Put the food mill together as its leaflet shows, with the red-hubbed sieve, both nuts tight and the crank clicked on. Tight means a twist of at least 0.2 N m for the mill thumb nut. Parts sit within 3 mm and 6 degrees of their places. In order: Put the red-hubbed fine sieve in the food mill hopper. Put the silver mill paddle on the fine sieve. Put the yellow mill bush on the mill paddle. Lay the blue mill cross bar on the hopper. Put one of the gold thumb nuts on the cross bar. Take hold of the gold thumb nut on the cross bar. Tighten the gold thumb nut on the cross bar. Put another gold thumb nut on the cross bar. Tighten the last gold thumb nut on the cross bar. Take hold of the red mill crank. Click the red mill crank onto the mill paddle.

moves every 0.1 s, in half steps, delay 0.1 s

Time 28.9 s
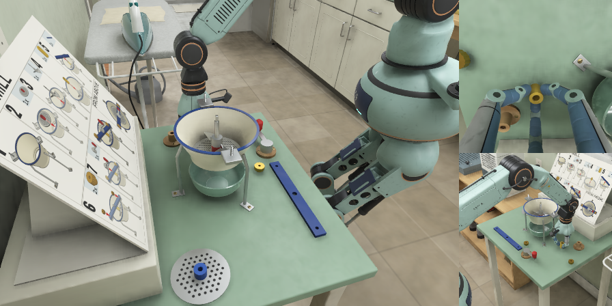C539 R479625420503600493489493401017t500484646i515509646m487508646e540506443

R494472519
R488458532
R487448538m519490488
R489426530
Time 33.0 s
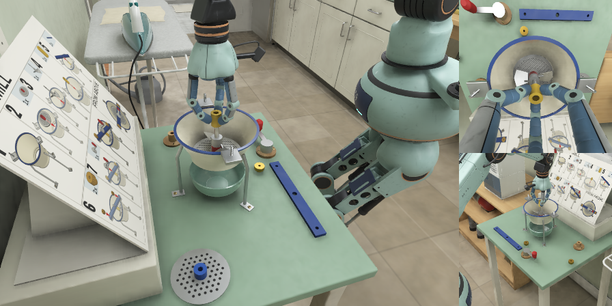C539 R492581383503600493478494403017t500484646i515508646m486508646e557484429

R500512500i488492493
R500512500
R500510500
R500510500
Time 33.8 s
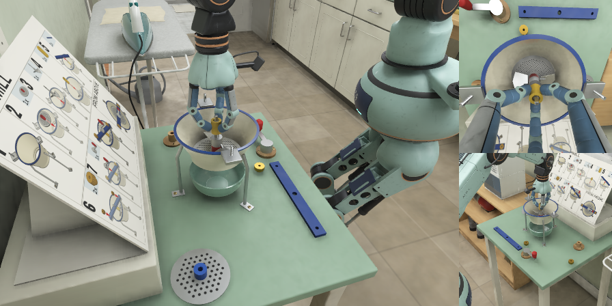C539 R492586383503600493478494403017t500484646i515508646m486508646e556486428

R500510500
R500510500
R500512500
R500512500
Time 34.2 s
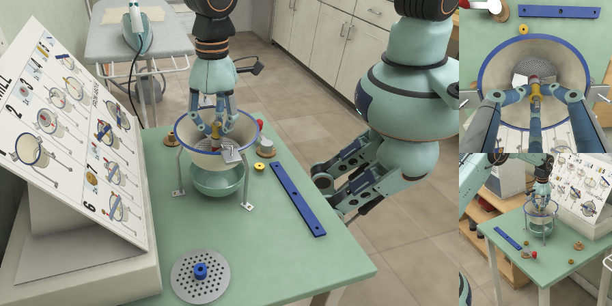C539 R492588383503600493478494403017t500484646i515508646m486508646e556487428

R500508500
R500500500t500513493i486490491m516492491
Ri485489491
hold
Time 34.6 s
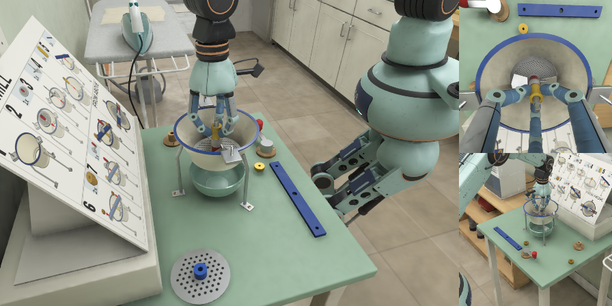C539 R492589383503600493478494403016t500484646i515508646m487508646e556487428

Ri485490491
hold
hold
Rt500508497i490493495m511494495
R500500500502498499500t500502499i498498499m503499499
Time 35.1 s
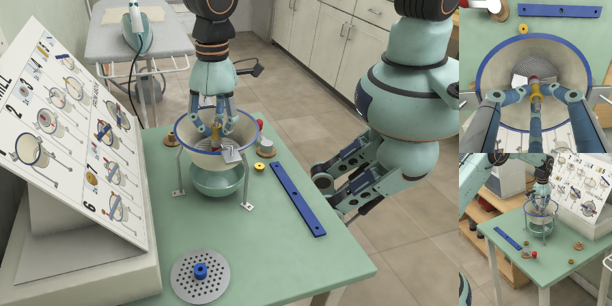C539 R492589383503600493478494403016t500484646i515508646m487508646e556487428

Rt500498500i501501500m499501500
R500498500500502500500t500497500i503502500m497502500
R500484500t500496500i503502500m496502500
R500468500t500501500i500500499m500500499
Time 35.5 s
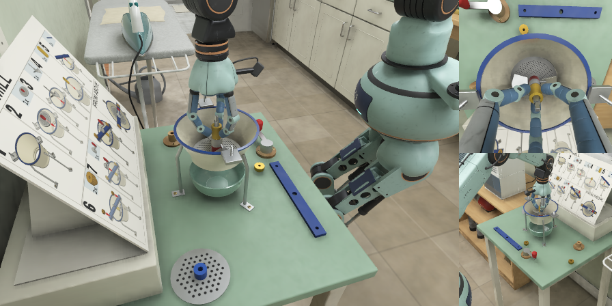C539 R492587383503600494477495403023t500481646i518510646m484510646e556486428

R499456498504500502500t500492500i507504500m492505500
R499450498509500503500t500491500i507504500m491505500
R502452499509500503500t500491500i507504501
R500460500508500504500
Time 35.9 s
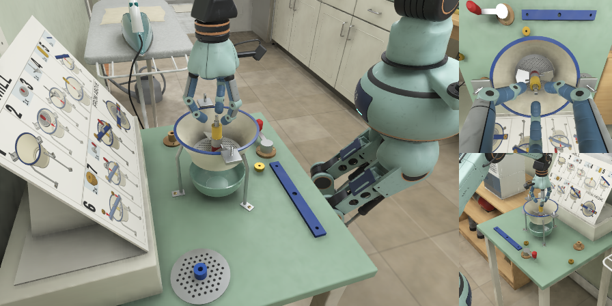C539 R492577383501600498477499403040t500472646i524514646m476514646e559483428

R500478500t500498500
R500492500
R499500498502500499500
hold
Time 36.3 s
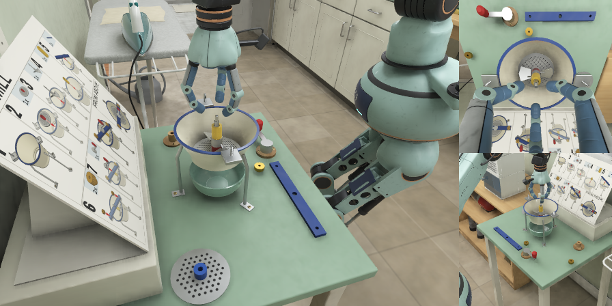C539 R492574382500600501477501403043t500470646i525514646m475515646e560482427

hold
Ri501501500m499500500
Rt500492503i507504503m493504503
Rt500476505i522513505m479512505
Rt500462503i536521502m465520502
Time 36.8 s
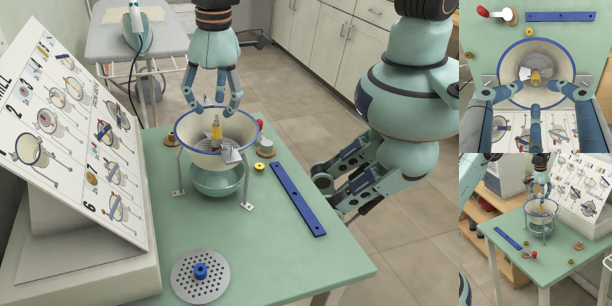C539 R492574382500600501477501403061t500461650i533519650m467519649e560482427

Rt500458497i537522497m463521497
Ri526515495m473515495
Rt500484496
hold
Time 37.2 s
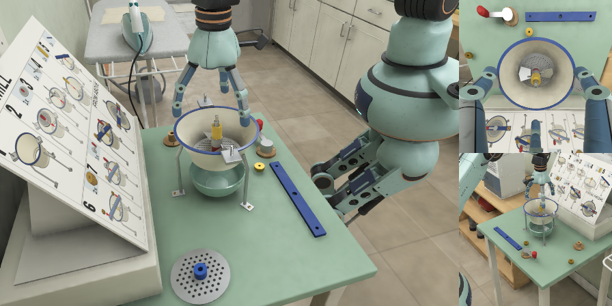C539 R492574382500600501477501403142t500420647i569540647m431540647e560482427

hold
Rt500501500
R503498501t500508500i494497500m506497500
R513494498500506500500t500513500i490494500m511494500
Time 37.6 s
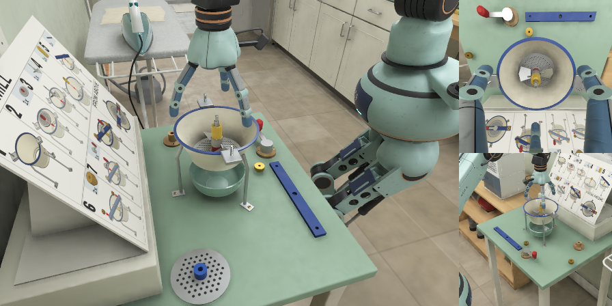C539 R492574382500600501477501403142t500420647i569540647m430540647e560482427

R525490495500512500500t500512500i490494500m510494500
R534488493500516500500t500509500i491495500m510495500
R539490493500522500500t500506500i491495500m510494500
R545494491500526500500t500505500i491495500m510494500
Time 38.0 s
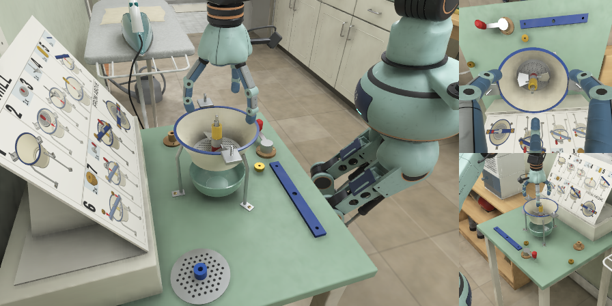C539 R499572381500600501465501406115t500434647i556533647m444532647e564477428

R549498491500532500500t500505500i491495500m510494500
R554500490500536500500t500506500i491494500m510494500
R558502489500540500500t500508500i491494500m510494500
R558506489500542500500t500508500i490494500m510494498
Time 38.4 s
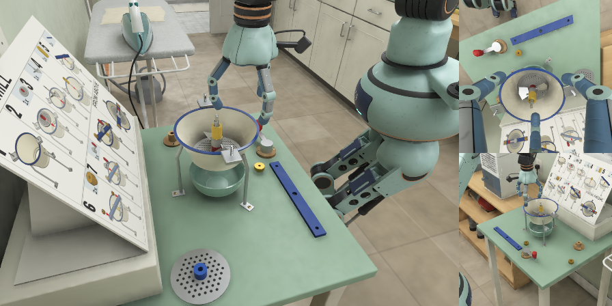C539 R511572379500600500442500419092t500441647i546526647m456525647e570471429

R556508490502544499500t500509500i490494496m510494494
R555512489502544499500t500508500i490494492m510494490
R555514489500544500500t500508500i489494487m509495488
R558518489500542500500t500511494i496498494m504498494
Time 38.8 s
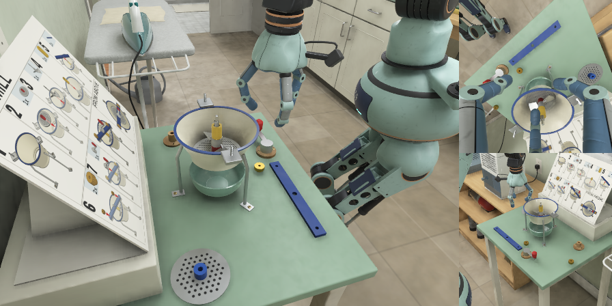C539 R523575376500600501418500442064t500452647i532518639m470517637e575467428

R558522489500540500500t500512491i496498494m503499495
R554532490499538498500t500512489i498499497
R545542491499532498500t500509494i498499498m502499498
R530552494500520500500t500506501i493496497m507496497
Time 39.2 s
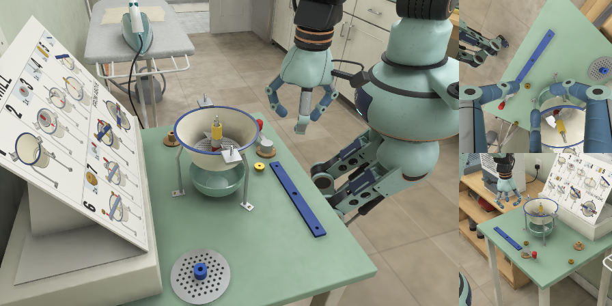C539 R534582374500600501406500467049t500467636i528516634m473516632e578466427

R518560498500510500500t500500499i500500499m499500500
R507562500t500500497i499500499m500499500
R503564501t500499496i503502500m497502501
R500566500
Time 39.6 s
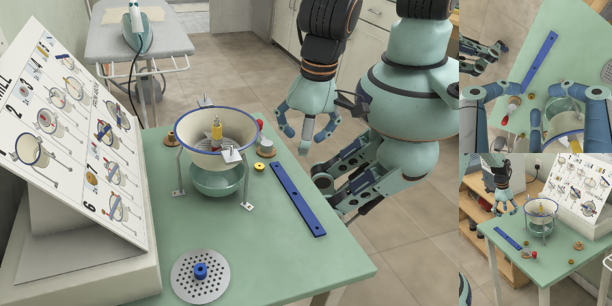C539 R537595374500600501404501471046t500468634i526515632m474515632e574471422

R500564500t500500499
R500562500
R499560503
R499556503t500500499
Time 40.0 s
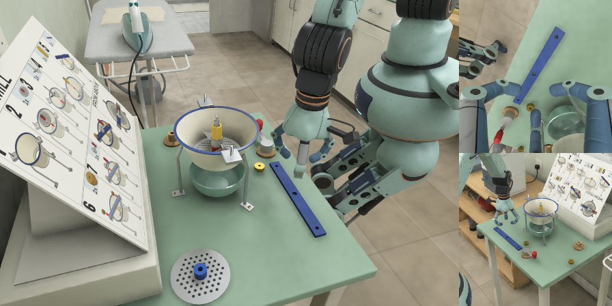C539 R537609374500600501404501471048t500468633i528516632m473516632e569479417

R500548500
R500544500
R500540500
R501534502
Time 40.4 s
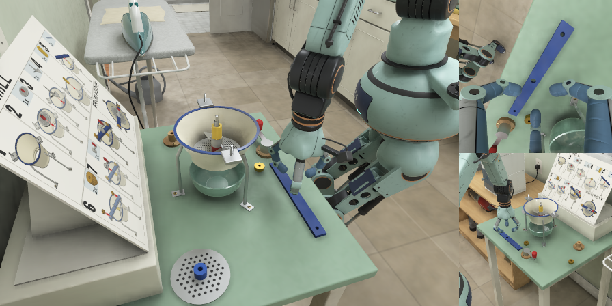C539 R537619374500600501404501471048t500468632i528516632m473516632e566485413

R500530500
R500524500
R500520500
hold
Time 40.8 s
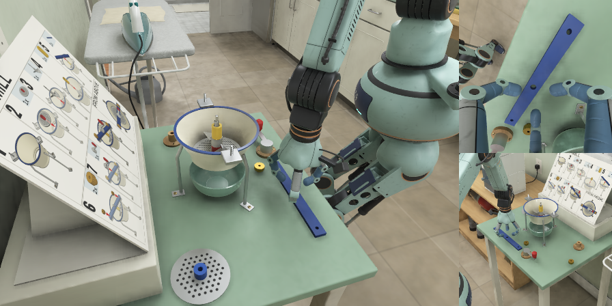C539 R537625374500600501404500471048t500468632i528516632m473516632e564489411

hold
hold
hold
R500502500
R501504497
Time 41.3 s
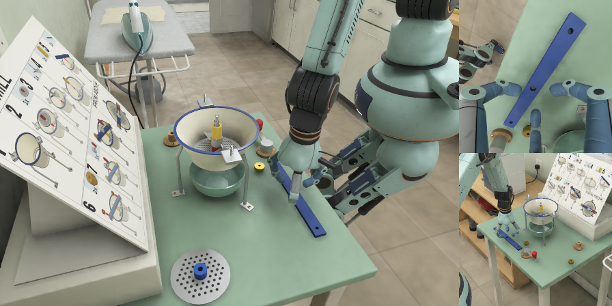C539 R537625374500600500404500471048t500468632i528516632m473516632e564489411

R501506497
R499508496
R499508498
R500510500
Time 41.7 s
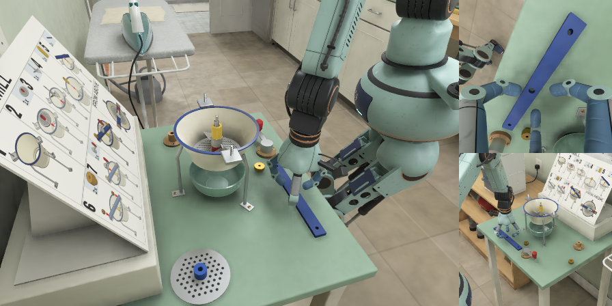C539 R537626373500600500404500471048t500468632i528516632m473516632e564491411

R500510500
R500510500
R500510500
R500510500
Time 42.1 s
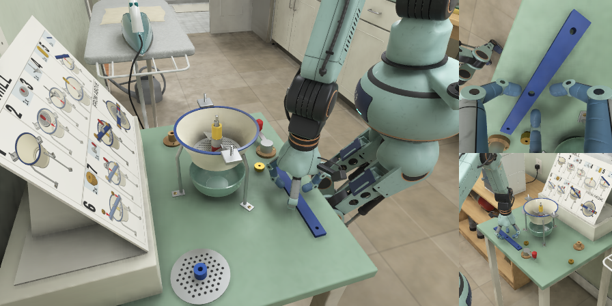C539 R537629373500600501404500471048t500468632i528516632m473516632e563492410

R500508500
R500510500
R500510500
R500510500
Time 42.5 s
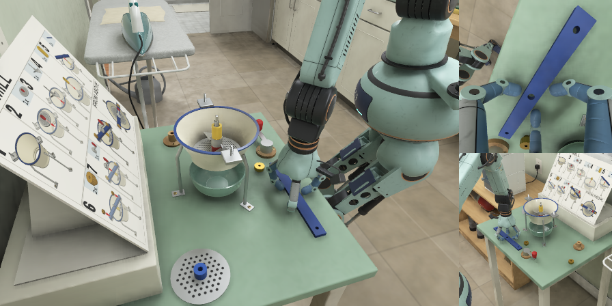C539 R537631373500600500404500471048t500468632i528516632m473516632e563494409

R500510500
R500500500t500500501i500500501
Rt500500501
R500500500i500500501m499500501
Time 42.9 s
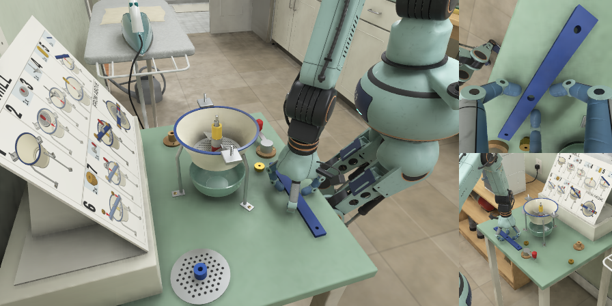C539 R537631373500600500404500471048t500468633i528516632m472516632e563494409

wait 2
Ri500500501
hold
R500502500
R500504500t500508500i493496501m507496500
Rt500511500i490494500m511494500
Ri490494500
Rt500500499i495497500m510494500
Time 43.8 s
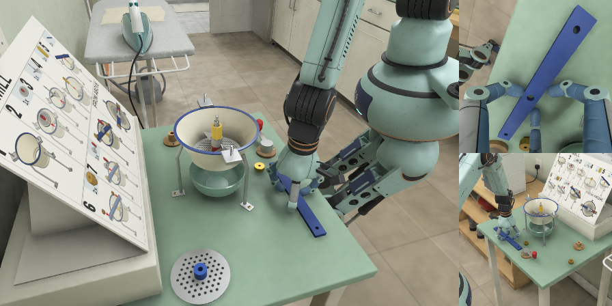C539 R537631373500600500404500471034t500474633i521513633m479513633e563494409

Rt500503497i498497497m502497497
Rt500508495i493494494m505494494
Rt500514493i489492492m508493492
Rt500513494i491492493m508492493
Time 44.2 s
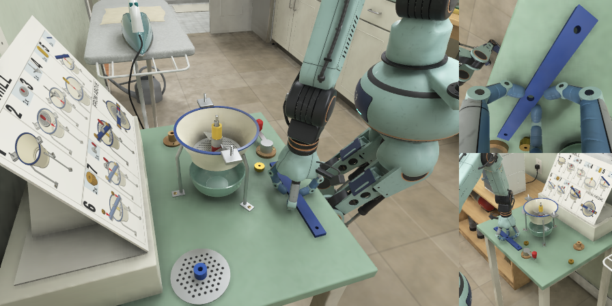C539 R537631373500600501404500471030t500474632i517512631m483512631e562494409

Rt500514494i492491494m508491494
Rt500513494i495490495m505490495
Ri496490496m504490496
hold
Ri497489496m503489496
R500496500
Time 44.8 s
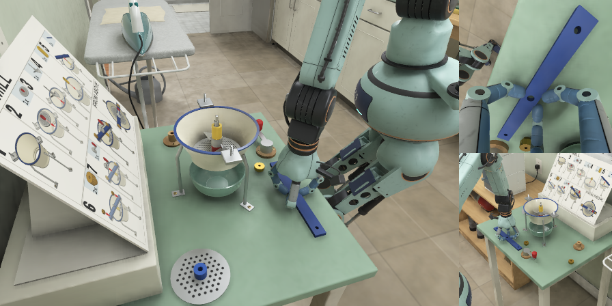C539 R537631373500600500404500471026t500475632i514512630m486512630e562494409

R500482500
R500460500
R500440500i498488495m502489495
R500424500
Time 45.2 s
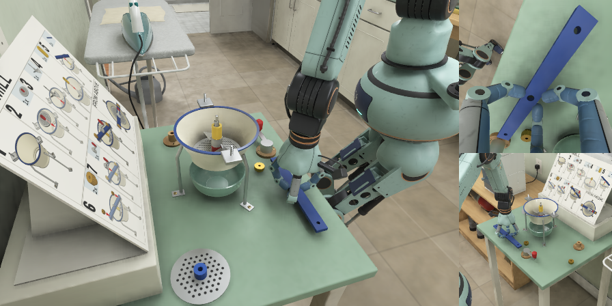C539 R537623373500600500404500471025t500474633i514512631m486512631e565488412

R500408500
R500396500i499488496m501489496
R500386500
R496382501
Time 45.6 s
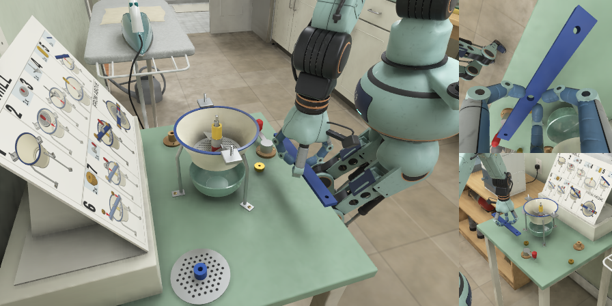C539 R537601373500600500404500471025t500474633i514512631m486512631e572474419

R488382503t500514492i500488495m500488496
R469394504
R436416510
R408442514500500500500
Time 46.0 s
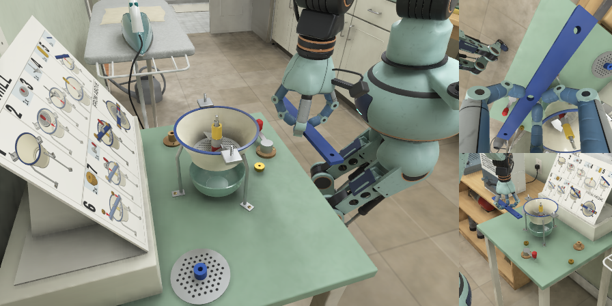C539 R529578375500600500404500471025t500474633i514511630m486511631e577466428

R393466517
R387480519
R391488519500500500500
R399494516
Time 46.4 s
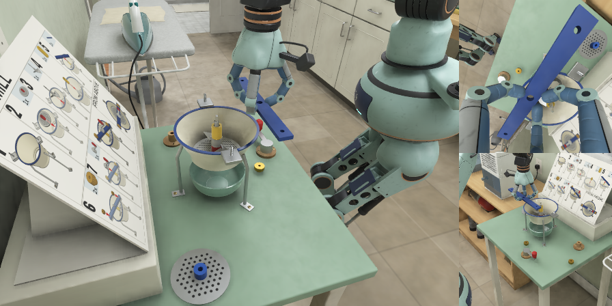C539 R506573379500600500404500471025t500474633i514511630m486511631e567474428

R415506514
R437520511
R463530506
R482530502
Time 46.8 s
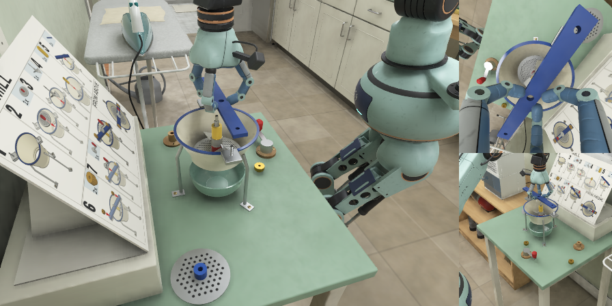C539 R492576381501600500404501471025t500474633i514511630m486511631e559483427

R494516502i501488496
R500504500
hold
hold
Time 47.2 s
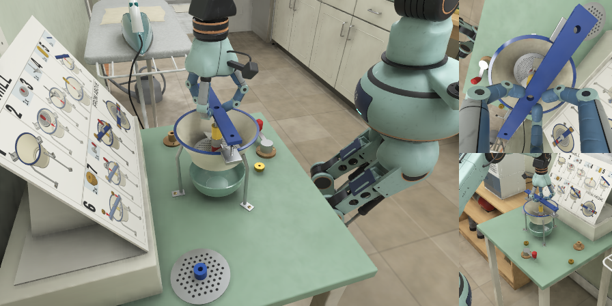C539 R491579382500600500404500471025t500474633i514511630m486511631e558484426

R500500500
R500504500
R499506498
R499506498501500502500
R499508498
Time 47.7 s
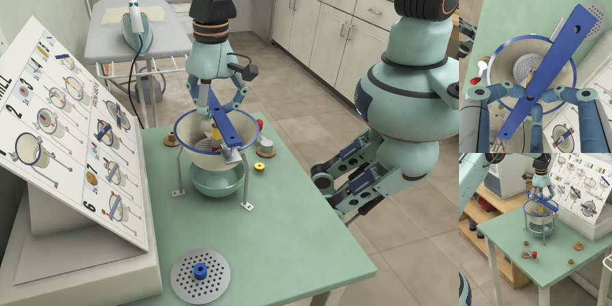C539 R491580381499600500404500471025t500474633i514511630m486511631e558485426

R500508500
R498508501
R498508501t500515491i500488497m499488497
R500510500
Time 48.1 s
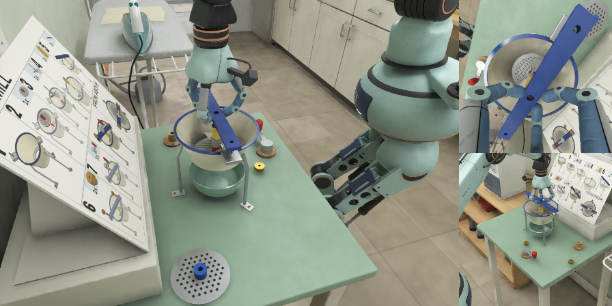C539 R490582381499600500404499471025t500474632i514511631m486511631e557486426

R500510500
R500510500t500513495i492492493m507492493
R500508500
R500510500
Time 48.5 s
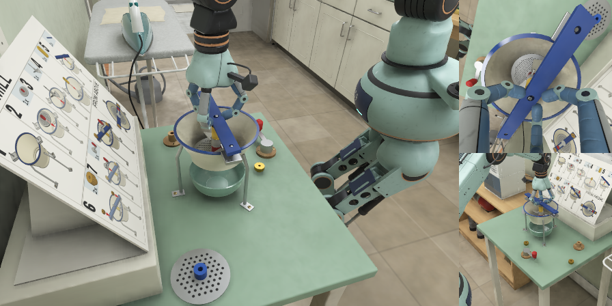C539 R491584381499600500404499471024t500475632i512512631m487512631e557486425

R497510499
R497510499
R500510500
R500510500
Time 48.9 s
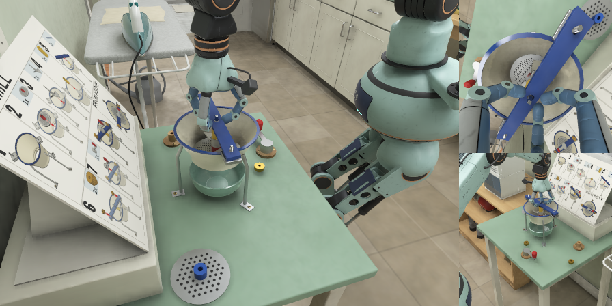C539 R491586381499600500404499471022t500475633i510512629m489512629e557487425

R500510500
R500510500
R500498500t500513493i498492496m503492496
hold
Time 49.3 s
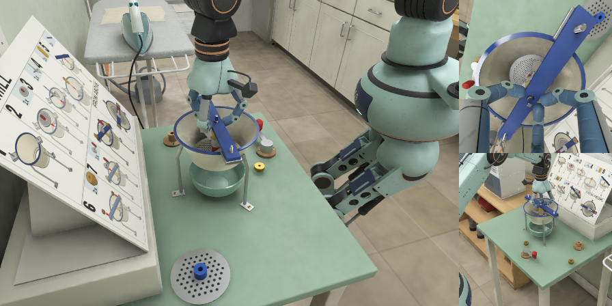C539 R491587381499600500404499471022t500475633i509512628m490512628e556487425

hold
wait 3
R500500500t500509496i498496498m502496498
Rt500502499i500499500m500499500
Rt500498500i501501500m499501500
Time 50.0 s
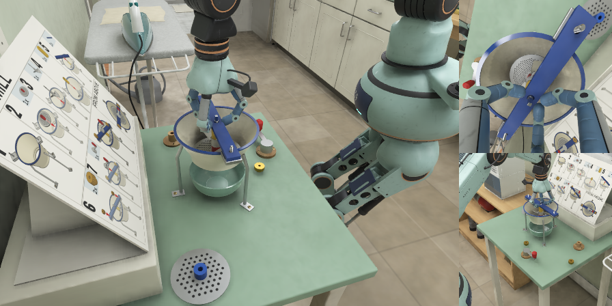C539 R491586381499600500404499471022t500475633i509512628m490512628e556487425

R497494499t500496500i503502500m497501500
R500476500t500494500i509504501m492503501
R505460504500496500500t500494500i512503503m489503503
R523454513500474500500t500499499i511501503m490502503
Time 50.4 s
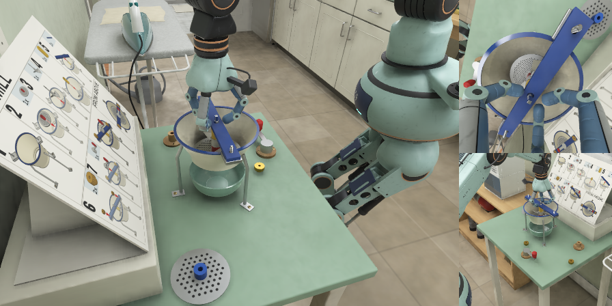C539 R491583381499600500404499471032t500469633i514515629m485514629e558485426

R542458522502448499500t500502499i508500502m493500502
R551476525502432499500i505499502m496500502
R552494527503422501500t500502500m497500501
R550506527503418501500m498500501
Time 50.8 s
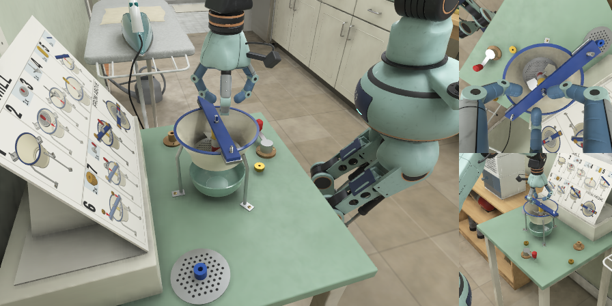C539 R500576386498600501424499436041t500470633i524515632m477515632e565474431

R549508525503418501500
R546512524503418501500
R545514523503418501500
R544514521503420501500
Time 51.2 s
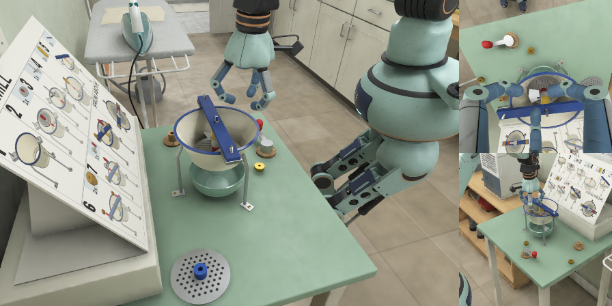C539 R510579392496600501475500403042t500471633i525514633m475515632e571468434

R545514523503420501500
R546516524501418502500
R544520526499420503500
R544528526499418503500
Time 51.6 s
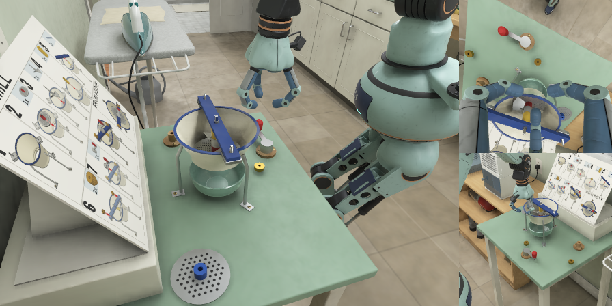C539 R519582396494600500535502406042t500471633i525514633m475515632e576463438

R542542522501422502500
R529568514501438502500
R516592509500456500500
R505606504500478500500
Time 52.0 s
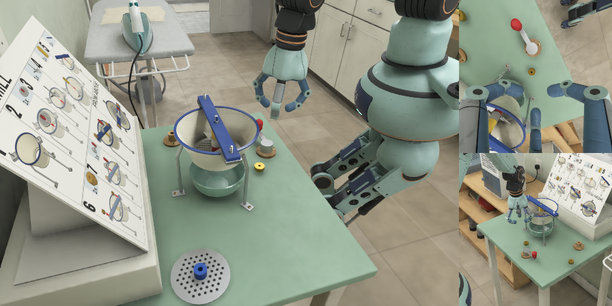C539 R527594400493600497577503436042t500471633i525514633m475515632e572466436

R501606502
R500598500
R496580498498500501500
R488560493
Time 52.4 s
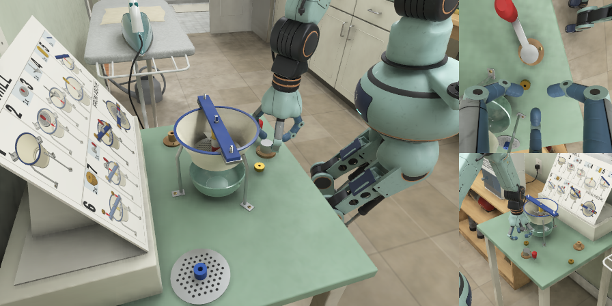C539 R527616400494600497580503441042t500471633i525514633m475515632e561479429

R482540491
R488520493
hold
hold
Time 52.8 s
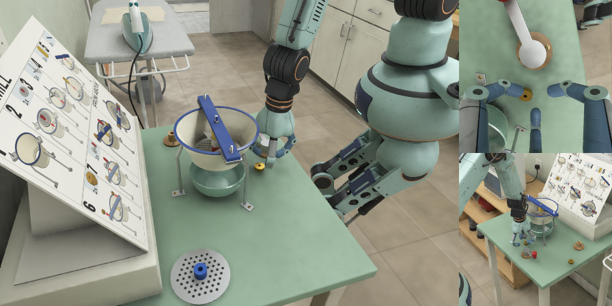C539 R524623399493600496581503441042t500471633i525514633m475515632e558484427

hold
R492506496
R485514493
R484520494
